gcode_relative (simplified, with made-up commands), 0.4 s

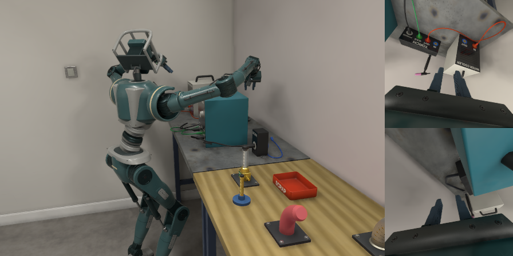R 590 -309 1175, 47 45 -76, -69 72 0, 33. L 441 268 1249, 68 -19 -71, 26 97 -1, 26. Base. Camera -775 -1403 1487, 61 73 -30, 76 -65 -3

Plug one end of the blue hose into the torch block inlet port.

T1 G91 G1 X-4.8 Y-64.7 Z-65.6 A-3.2 B3.0 C9.7 S32.5
